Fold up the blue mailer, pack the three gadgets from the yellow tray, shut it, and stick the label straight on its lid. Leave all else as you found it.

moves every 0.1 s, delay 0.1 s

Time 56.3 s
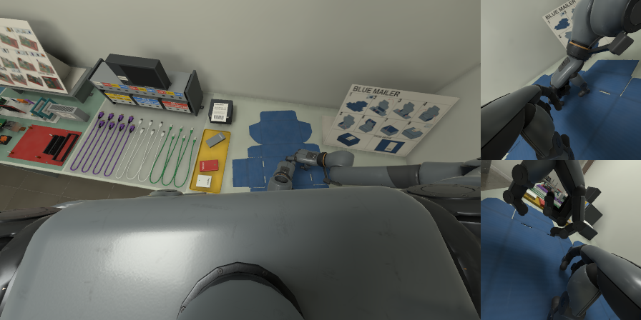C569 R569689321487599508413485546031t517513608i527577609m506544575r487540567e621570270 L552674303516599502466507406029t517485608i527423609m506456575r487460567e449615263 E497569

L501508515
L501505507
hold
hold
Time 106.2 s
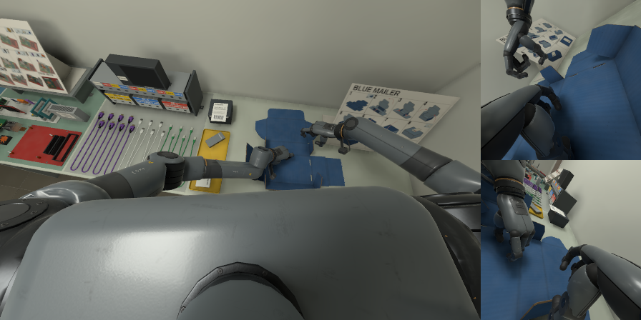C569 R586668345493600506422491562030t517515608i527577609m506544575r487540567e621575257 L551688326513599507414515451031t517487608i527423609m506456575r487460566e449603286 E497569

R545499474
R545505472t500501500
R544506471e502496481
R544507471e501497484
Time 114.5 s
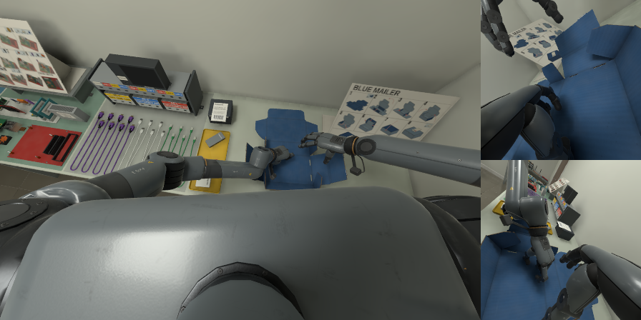C569 R577651320492600506422490562096t517487622i529606623m506607624r482607621e628541250 L551688326513599507414515451032t516488608i527423609m506456575r487460566e449603286 E497569

R501509494500504501500e500497504
R500511492501505502500e501499503
R500513488501507503500e501500502
R501513484502508504500e500497503 Le503512479
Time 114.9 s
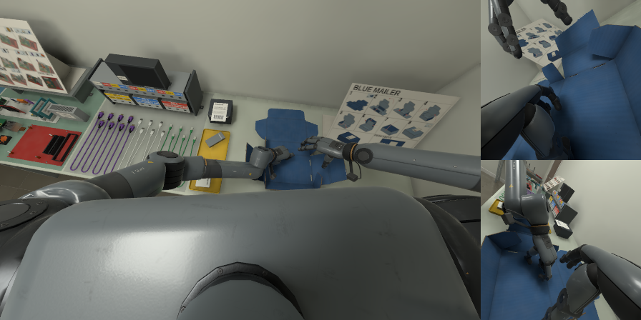C569 R576655316490599507427487567096t517487622i529606623m506607624r482607621e628540251 L551688326513599507414515451032t517488608i527423609m506456575r487460566e449603286 E497569

R501512481502509505500e500496503
R501510478502510506500e500497501
R501508475502510508500e500497501
R502504475502510508500e500495500
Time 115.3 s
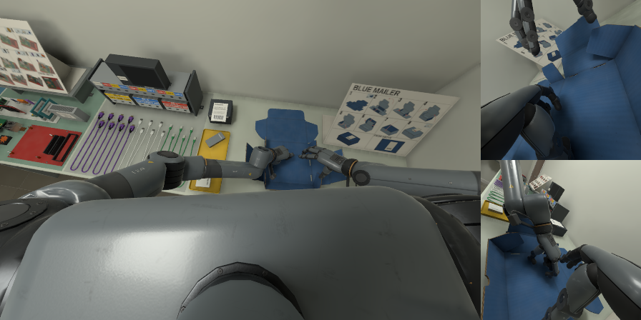C569 R576659307483598512439480576096t517487622i529606623m506607624r482607621e628540252 L551688326513599507414515451032t517488608i527423609m506456575r487460566e449603286 E497569

R502500474502511509500e500494500
R501496473502511510500e500494499
R501493475502510510500e500494499
R502492477502509509500e499497501
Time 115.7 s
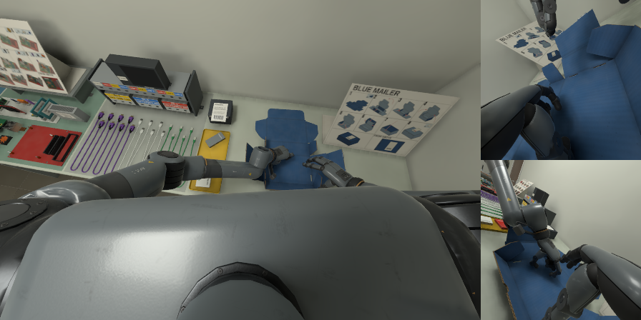C569 R575658295471594519455469584096t517487622i529606623m506607624r482607621e628538252 L551688326513599507414515451032t517488608i527423609m506456575r487460566e449603286 E497569

R502490480502508509500e499497501
R502490483501507508500
R502491486501506507500
R502494490501504505500
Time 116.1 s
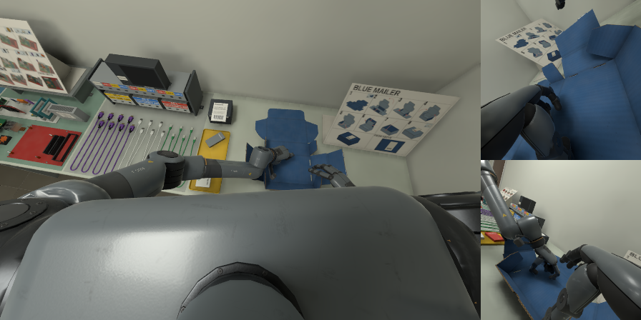C569 R575653287463589525469462587096t517487622i529606623m506607624r482607621e628535252 L551688326513599507414515451032t517488608i527423609m506456575r487460566e449603287 E497569

R501496495501502503500
R501499499500501502500
hold
hold
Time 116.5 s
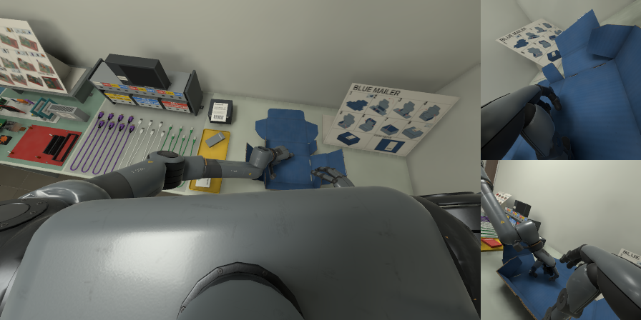C569 R575651284460587528474460588096t517487622i529606623m506607624r482607621e628535251 L551688326513599507414515451032t517488608i527423609m506456575r487460566e449603287 E497569

hold
R498516500499500500500t500502500i499495501m500498500r500498500
R495531498498500499500t500505501i499491501m500495500r500495500e502532505
R493540497498500499500i499491501m500494500e501538507
R493541498498500499500t500509501i499494500m500494500r500495500
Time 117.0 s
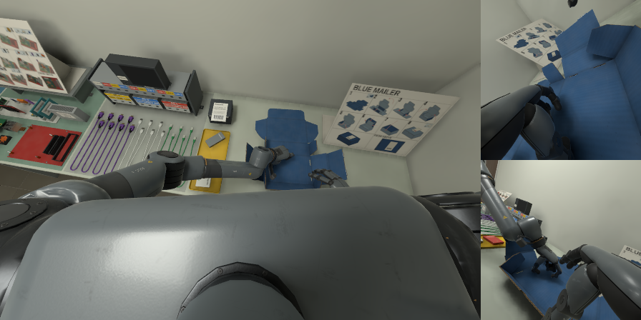C569 R574657284460588527474461588096t517489622i529601624m506605624r482605621e628541252 L551688326513599507414515451032t517488608i527423609m506456575r487460566e449603287 E497569

R494539501t500509501i499494500m500494500r500495500
R497533506500500500500i499494500m500494500r500495500
R499528512502500501500t500506500i499494500m500495500r500495500
R500523514t500506500i499494500m500495500r500495500
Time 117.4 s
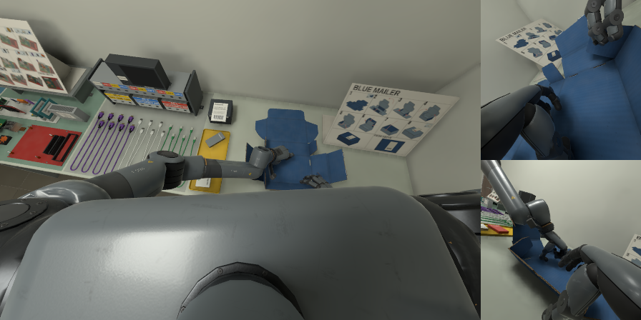C569 R571674284460588526473462589080t517499624i528592625m506597624r483598621e627558253 L551688326513599507414515451032t517488608i527423609m506456575r487460566e449603287 E497569

R500514510501500500500t500506500i499494500m500495500r500495500
Rt500506500i499494500m500495500r500495500
Rt500506500i499494500m500495500r500495500
Ri499495500m500495500r500495500
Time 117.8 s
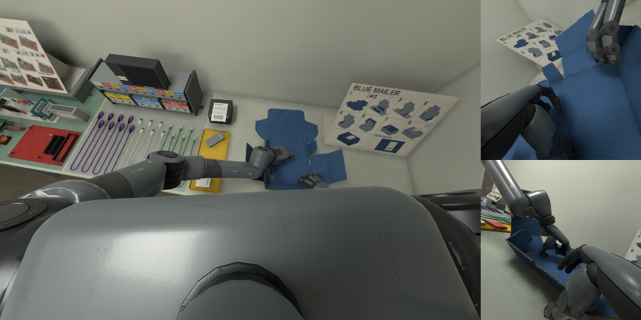C569 R571680287459587528474460588067t517505623i527585625m506591624r483592621e626564254 L551688326513599507414515451032t517488608i527423609m506456575r487460566e449603286 E497569

Rt499505500i499495500m500495500r500495500
R501501502t499505500i500495500m500495500r500495500
Ri500495500m500495500r500495500
Rt500504500i500495500m500495500r500495500
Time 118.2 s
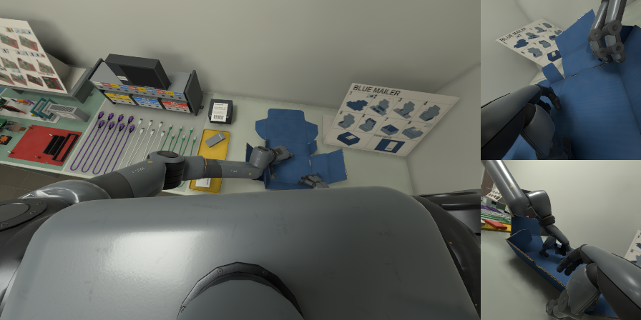C569 R571680287460587528473460588055t517511623i526579625m506585624r484586621e626564254 L551688326513599507414515451032t517488608i527423609m506456575r487460566e449603287 E497569

Rt500504500i500495500m500495500r500495500
Rt500504500i500495500m500495500r500495500
Rt500504500i500495500m500495500r500495500
Rt500504500i500495500m500495500r500495500
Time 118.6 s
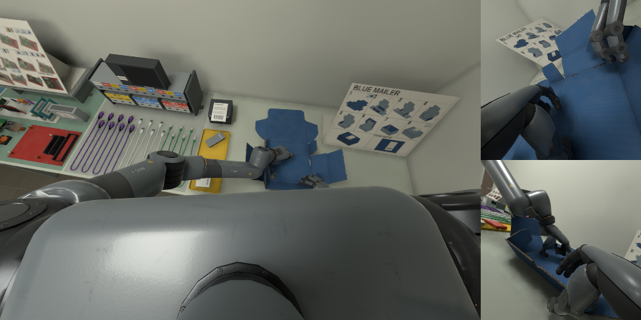C569 R571680287460587528474460588044t517516623i526573625m506579624r484580621e626564254 L551688326513599507414515451032t517488608i527423609m506456575r487460566e449603287 E497569

Rt500504500i500495500m500495500r500495500
Rt500504500i500495500m500495500r500495500
Rt500504500i500495500m500495500r500495500
Rt500504500i500495500m500495500r500495500
